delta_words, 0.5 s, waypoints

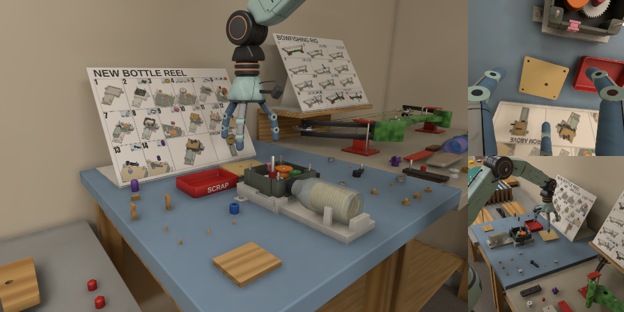R 30 150 729, 0 100 0, -96 0 -28, 138, tips 0 -77 146, 67 38 147, -67 39 147. Base. Camera 243, 0 26 97, 100 1 0

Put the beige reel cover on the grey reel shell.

R left 4 down 25 away 9 ccw 14 close 1t500500500i500500500m501499500 B500500500
